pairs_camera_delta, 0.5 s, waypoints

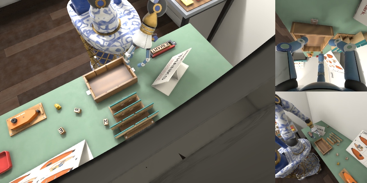R -20 -142 753, -37 71 59, 24 69 -68, 59, tips 0 -48 147, 28 16 147, -28 16 146. Camera 736, -3 -40 -91

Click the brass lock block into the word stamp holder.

position x=-177 y=+82 z=-35 rotation rx=+4.8 ry=+4.3 rz=+24.4 grip=+1 thumb thumb_x=+0 thumb_y=+0 thumb_z=+0 index index_x=+0 index_y=+0 index_z=+0 middle middle_x=+1 middle_y=+0 middle_z=+0
